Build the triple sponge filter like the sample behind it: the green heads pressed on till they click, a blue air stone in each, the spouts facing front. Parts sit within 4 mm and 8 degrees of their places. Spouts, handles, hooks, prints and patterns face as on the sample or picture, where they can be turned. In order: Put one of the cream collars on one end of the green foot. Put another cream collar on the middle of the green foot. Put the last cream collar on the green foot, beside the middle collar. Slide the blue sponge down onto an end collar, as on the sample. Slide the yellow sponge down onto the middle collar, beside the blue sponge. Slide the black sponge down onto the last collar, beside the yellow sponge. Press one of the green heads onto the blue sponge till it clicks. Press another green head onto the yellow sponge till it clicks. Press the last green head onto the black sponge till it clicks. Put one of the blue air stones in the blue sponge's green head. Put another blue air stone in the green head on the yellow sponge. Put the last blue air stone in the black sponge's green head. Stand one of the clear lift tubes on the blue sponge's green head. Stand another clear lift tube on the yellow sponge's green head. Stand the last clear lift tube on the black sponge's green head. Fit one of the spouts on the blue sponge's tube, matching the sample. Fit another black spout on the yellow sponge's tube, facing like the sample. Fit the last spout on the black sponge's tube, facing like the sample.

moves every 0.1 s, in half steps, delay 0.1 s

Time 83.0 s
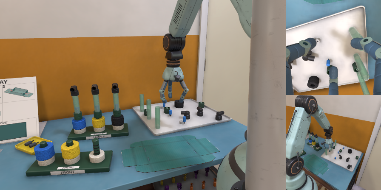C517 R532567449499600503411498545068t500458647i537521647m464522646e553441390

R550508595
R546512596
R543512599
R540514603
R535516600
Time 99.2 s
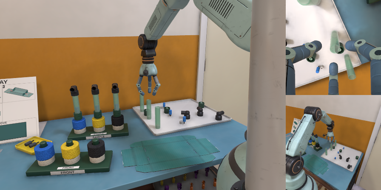C517 R501566473500600499422501563048t500468647i528516647m473516647e538463406

R487542583500504500500
R488548555503504501500
R491552529503504501500
R496560512502504499500
R499568503502504499500
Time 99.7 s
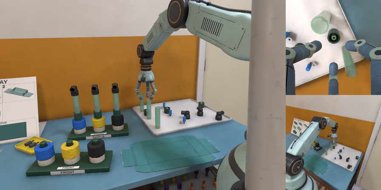C517 R499580486500600499425501566048t500468647i528516647m473516647e535482416

R500558500
R500540500
R500520500
hold
hold
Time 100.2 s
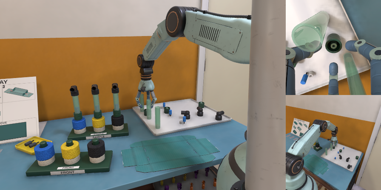C517 R499589486500600499425501566048t500468647i528516647m473516647e534487418

R499510498
R499520498
R498530501
R498534501
R500530500
R500522500
